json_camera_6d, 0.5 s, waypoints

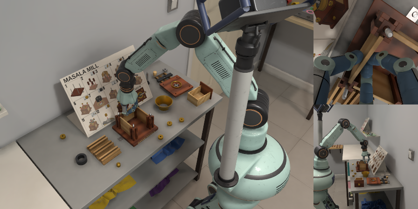R -138 33 1365, -6 67 74, 70 55 -45, 4, tips 0 -12 147, 7 6 145, -7 6 146. Base. Camera 1049, 2 -73 -68
{"arm": {"position": [-0.138, 0.033, 1.365], "rotation": [0.710, -0.491, 0.504, 0.702, 0.551, -0.451], "gripper": 0.004, "thumb": [0.000, -0.012, 0.147], "index": [0.007, 0.006, 0.145], "middle": [-0.007, 0.006, 0.146]}, "base": [0.000, 0.000, 0.000]}

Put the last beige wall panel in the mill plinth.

{"arm": {"position": [-0.138, 0.037, 1.369], "rotation": [0.710, -0.491, 0.504, 0.702, 0.553, -0.450], "gripper": 0.000, "thumb": [0.000, -0.006, 0.144], "index": [0.003, 0.002, 0.143], "middle": [-0.004, 0.001, 0.142]}, "base": [0.000, 0.000, 0.000]}
